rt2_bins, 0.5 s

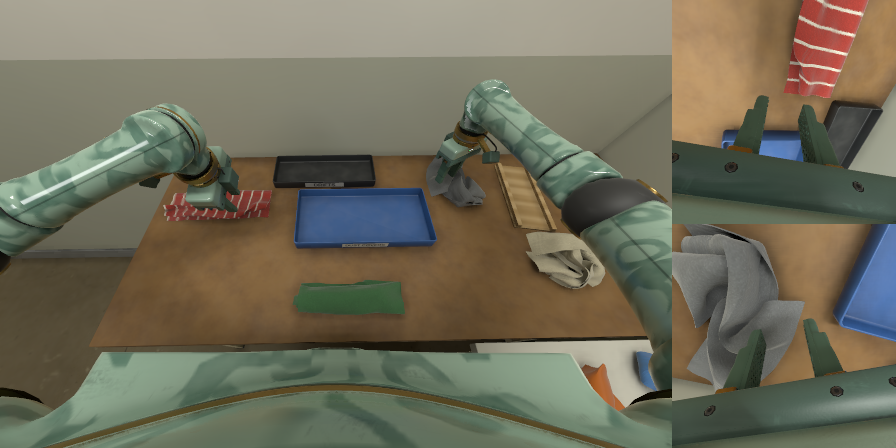R 601 -316 73, -1 -2 -100, -50 87 -1, 39. L 457 236 142, 25 1 -97, 97 0 25, 32. Base. Head 0 58. Camera 141 0 545, 53 0 -85, 0 -100 0

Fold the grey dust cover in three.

0 131 131 120 128 129 200 163 128 128 128 128 128 128 181 128 128 128 128 128
